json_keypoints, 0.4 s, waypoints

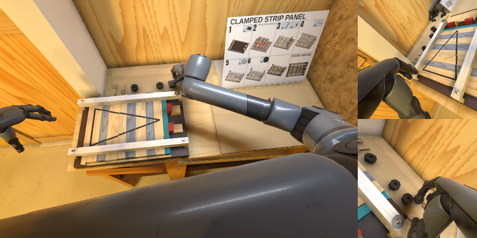R 570 -116 85, 0 1 -100, 99 14 0, 19, tips 17 22 108, 26 71 109, 6 44 74, -13 40 66. L 399 378 192, 1 0 -100, -78 62 -1, 96, tips 17 13 122, 29 -106 123, 6 -107 125, -18 -107 121. Base. Head -12 63. Camera 110 -13 678, 44 -9 -89, -21 -98 0
{"right": {"points": [570.5, -116.6, 204.7, 550.8, -118.5, 84.8, 589.6, -112.9, 84.7], "thumb": [17.2, 21.8, 107.8], "index": [26.2, 71.3, 109.1], "middle": [5.6, 43.6, 74.3], "ring": [-13.1, 39.9, 66.3]}, "left": {"points": [397.6, 378.3, 311.7, 353.5, 414.3, 191.2, 444.5, 342.3, 192.2], "thumb": [16.9, 12.6, 122.0], "index": [29.1, -106.0, 123.5], "middle": [5.6, -106.9, 124.6], "ring": [-18.0, -107.0, 121.0]}, "base": [0.0, 0.0, 0.000], "head": [-0.209, 1.102]}

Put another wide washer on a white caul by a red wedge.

{"right": {"points": [661.0, -161.9, 146.8, 641.8, -160.2, 26.8, 680.8, -161.9, 26.8], "thumb": [17.2, 21.6, 107.8], "index": [25.7, 71.5, 109.0], "middle": [5.6, 43.6, 74.4], "ring": [-13.3, 40.0, 65.9]}, "left": {"points": [399.0, 378.5, 311.2, 354.7, 414.5, 190.7, 445.7, 342.5, 191.7]}, "base": [0.0, -0.1, 0.000], "head": [-0.211, 1.099]}
